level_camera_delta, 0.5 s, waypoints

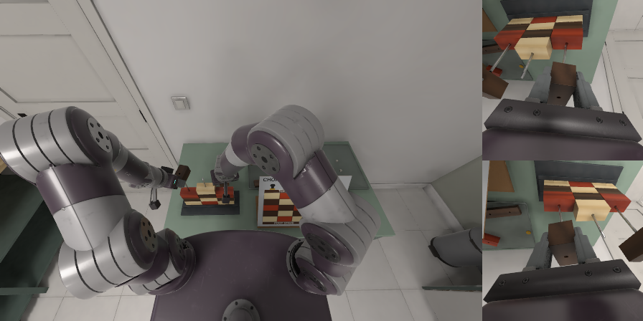R -71 632 351, -13 94 31, -96 -4 -27, 40. L -262 634 342, 13 92 38, -97 4 24, 40. Base. Head 0 54. Camera 944, 0 81 58, 100 0 0

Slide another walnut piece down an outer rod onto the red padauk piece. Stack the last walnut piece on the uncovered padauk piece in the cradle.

R502520502502493500490 L498520499499507502490 B500500500 E501500
